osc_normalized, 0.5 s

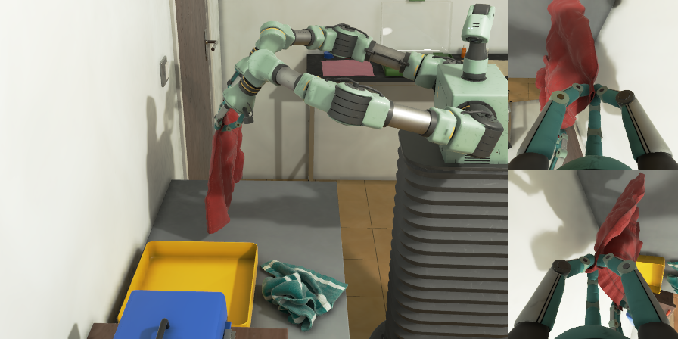R 739 -104 1160, 56 17 -81, -58 78 -24, 3, tips 0 -5 146, 5 7 146, -13 6 146. L 740 100 1160, 57 -17 -80, 49 85 16, 0, tips 0 6 147, 7 -8 148, -7 0 147. Base. Camera 447 1830 1891, 10 -89 -45, -99 -10 -2

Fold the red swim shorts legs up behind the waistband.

[0.000, 0.000, 0.000, 0.000, 0.000, 0.000, 0.49, 0.000, 0.000, 0.000, 0.000, 0.000, 0.000, 0.000, 0.000, 0.000, 0.000, 0.000, 0.000, 0.000, 0.000, 0.000, 0.36, 0.000, 0.000, 0.000, 0.000, 0.000, 0.000, 0.000, 0.000, 0.000, 0.000, 0.000, 0.000]
